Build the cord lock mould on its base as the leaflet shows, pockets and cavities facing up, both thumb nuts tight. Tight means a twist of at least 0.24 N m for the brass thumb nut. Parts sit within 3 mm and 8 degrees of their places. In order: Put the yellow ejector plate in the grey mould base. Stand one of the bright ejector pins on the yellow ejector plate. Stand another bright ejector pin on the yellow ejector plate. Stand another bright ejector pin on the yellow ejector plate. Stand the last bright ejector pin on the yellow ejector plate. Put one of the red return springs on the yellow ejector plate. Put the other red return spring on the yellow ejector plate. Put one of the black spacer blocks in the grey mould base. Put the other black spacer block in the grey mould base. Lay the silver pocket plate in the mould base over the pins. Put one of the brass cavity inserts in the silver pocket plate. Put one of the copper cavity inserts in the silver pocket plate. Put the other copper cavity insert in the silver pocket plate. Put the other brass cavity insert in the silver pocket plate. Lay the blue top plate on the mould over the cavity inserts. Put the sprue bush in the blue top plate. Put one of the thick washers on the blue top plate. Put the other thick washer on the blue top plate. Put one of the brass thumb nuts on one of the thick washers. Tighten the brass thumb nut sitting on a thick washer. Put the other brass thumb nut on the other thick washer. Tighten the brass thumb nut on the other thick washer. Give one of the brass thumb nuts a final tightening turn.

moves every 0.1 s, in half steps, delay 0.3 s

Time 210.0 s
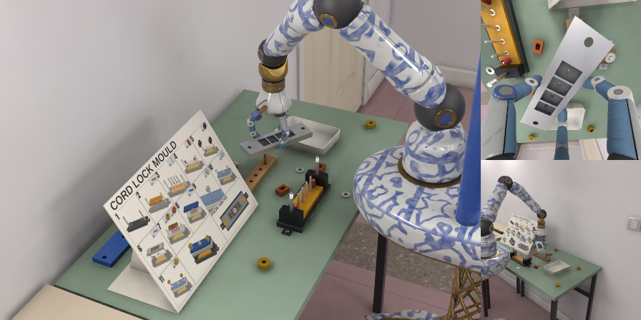C536 R509776650499600500444499583070t500459649i535524647m463525647e543658596

R499492430498460499500
R496492444500472500500
R495494461498482499500
R496496476498490499500
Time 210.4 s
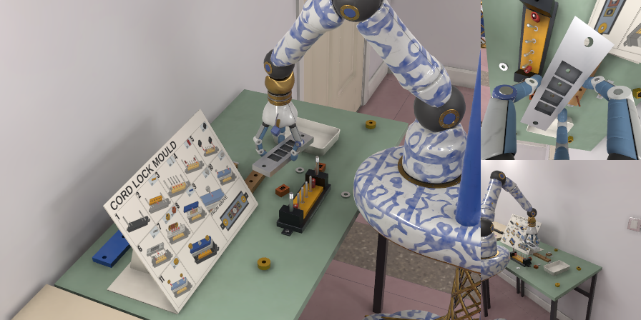C536 R511774634500600500420500560070t500459649i535524647m463525647e549653592

R497498490
hold
hold
hold
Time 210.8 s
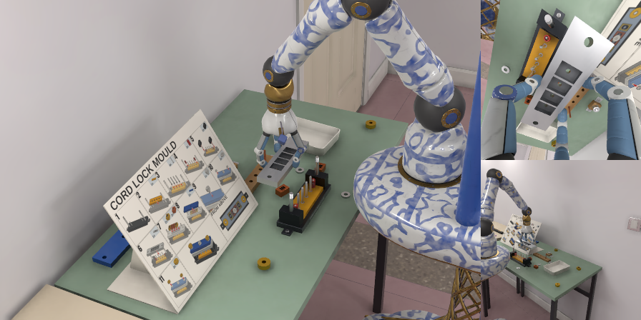C536 R510774625500600500412500547070t500459649i535524647m463525647e552652588

hold
R510496497
R519498492
R528498487498498499500
R536500483498498496500
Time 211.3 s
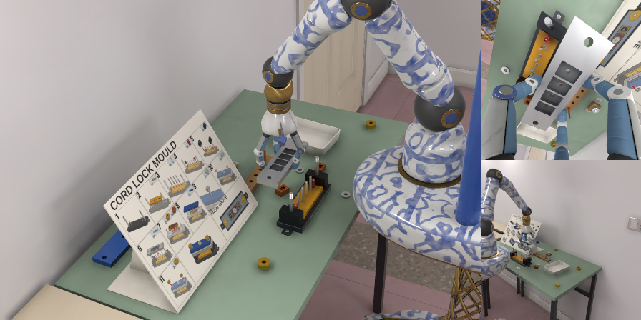C536 R509774624500600500412500547070t500459649i535524647m463525647e552652588

R542502482498500496500
R539504482
R531506486500500497500
R521508489
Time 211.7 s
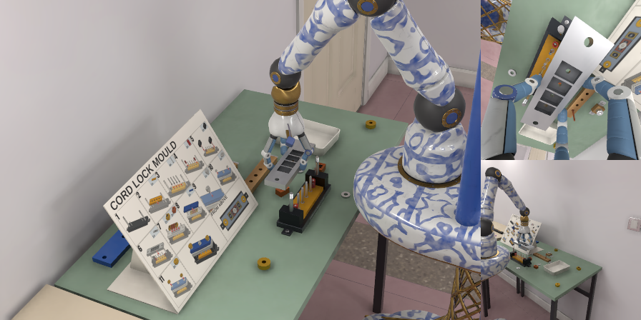C536 R515774622501600499411501546070t500459649i535524647m463525647e556650588

R511508496
R506506499498500499500
R500504500
R498502499
